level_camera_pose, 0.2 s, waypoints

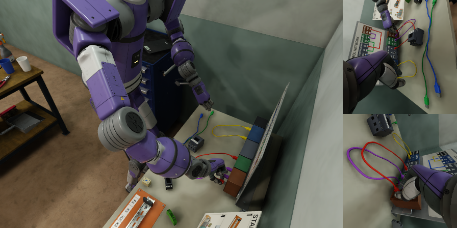R 218 793 430, 50 82 -28, 52 -3 85, 1, tips 16 36 124, 16 59 125, 7 45 63, -10 43 56. L 206 739 806, 57 82 10, -18 0 98, 7, tips 15 -31 124, 15 -62 126, 7 -43 74, -10 -40 66. Base. Camera 1526, 2 70 71, 100 -2 0
R554698357550582472552497585001t500500500i500500500m500500500r500500500 L551685451557582510482500598007t500500500i500500500m500500500r500500500 B500500500

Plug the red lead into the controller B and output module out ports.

R555698357550582472552497585001t503527487i506472486m500500501r500499501 L552685451557582510482500598007t500501500
